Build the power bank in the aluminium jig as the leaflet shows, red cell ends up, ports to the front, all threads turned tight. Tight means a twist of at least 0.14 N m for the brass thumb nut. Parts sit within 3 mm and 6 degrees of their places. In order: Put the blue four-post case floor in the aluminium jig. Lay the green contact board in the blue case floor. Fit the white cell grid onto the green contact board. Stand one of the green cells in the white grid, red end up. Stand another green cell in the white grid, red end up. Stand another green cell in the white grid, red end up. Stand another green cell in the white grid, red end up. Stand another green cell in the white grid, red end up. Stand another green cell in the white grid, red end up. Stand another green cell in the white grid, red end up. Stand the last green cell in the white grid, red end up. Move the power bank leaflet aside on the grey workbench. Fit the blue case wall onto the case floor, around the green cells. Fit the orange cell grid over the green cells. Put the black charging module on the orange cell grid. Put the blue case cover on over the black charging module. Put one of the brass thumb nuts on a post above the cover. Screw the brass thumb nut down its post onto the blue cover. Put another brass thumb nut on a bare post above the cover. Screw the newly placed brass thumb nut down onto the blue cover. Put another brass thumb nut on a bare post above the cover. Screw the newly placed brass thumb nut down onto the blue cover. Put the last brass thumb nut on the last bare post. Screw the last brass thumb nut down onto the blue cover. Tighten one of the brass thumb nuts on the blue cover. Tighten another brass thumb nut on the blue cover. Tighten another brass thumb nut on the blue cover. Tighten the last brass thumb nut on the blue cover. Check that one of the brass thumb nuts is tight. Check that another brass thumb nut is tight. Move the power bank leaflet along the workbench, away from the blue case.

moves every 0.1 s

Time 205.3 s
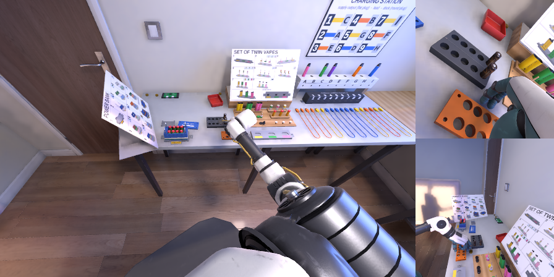C549 R536657398500600500495500600057t515511624i524582625m506583625r490541566l478539560e564618298 E468547

hold
Rt500505500i500495500m500495500
hold
Rt500505500i500495500m500495500
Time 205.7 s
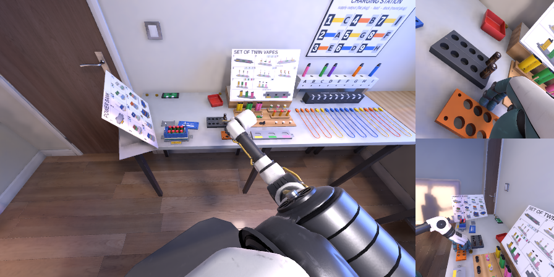C549 R536656398500600500495500600050t515514624i524578625m506579626r490541566l478539560e564618298 E468547

Rt499500500i500499500m500499500
Rt500507499i500497500m500497499r500500499l500500499
Rr500500497l500500498
Rt501508499i500496499m500496499l501500497
Rt501507500i499496500m500496500r500500497
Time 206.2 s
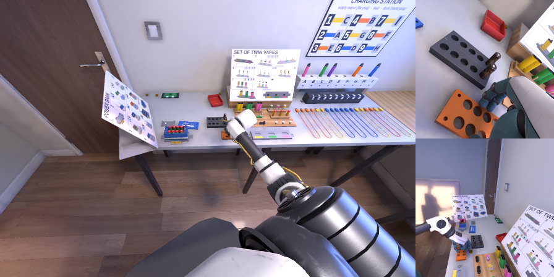C549 R536656398500600500495500600043t515519624i524576625m506577625r490541564l479539558e564618298 E468547

Rt501507500i499496500m500495500r500500497l501500498
Rt501508499i500496500l500501498
Rt501509499m500494499r500501498
Rt501510498i500496499r500501498l500501498
Rt501511498i500495499m500493498r500501498
Rt501513498r500501498l500500498
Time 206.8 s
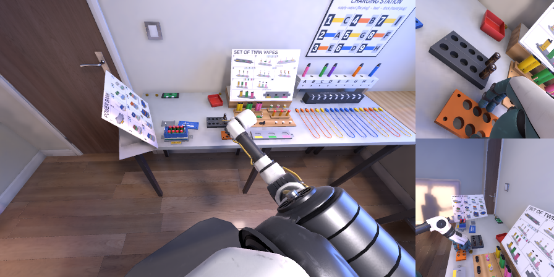C549 R536656398500600501496499600042t515519624i524574625m507577625r490541560l479541554e564618298 E468547

hold
Rt501515497i499493499m499491498r499501498l500501498
Rt501516497
Rt501517496r500501498
hold
R499498499
R499485499
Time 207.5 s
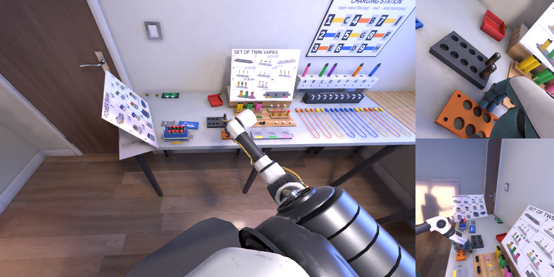C549 R536656398500600500496500600041t514519624i523574625m506577625r490543557l478542552e564618298 E468547

R497469499
R491454499
R483450498
R472454497
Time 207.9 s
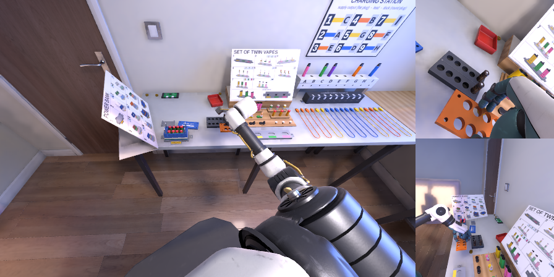C549 R531638398500600501496499600041t514519624i523574625m506577626r490543557l478542552e564615302 E468547

R462462497
R452474497
R448484497
R445492496
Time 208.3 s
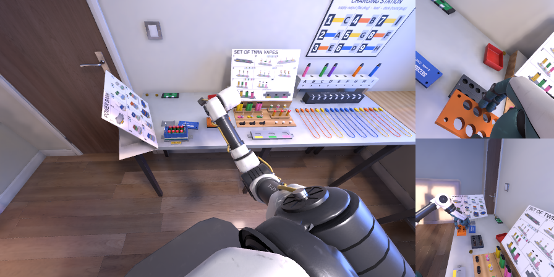C549 R512629397500600500495500600041t514519624i523574625m506577626r490543557l478542552e543618307 E468547

R445496496
R445498496
R445498496
R445498496
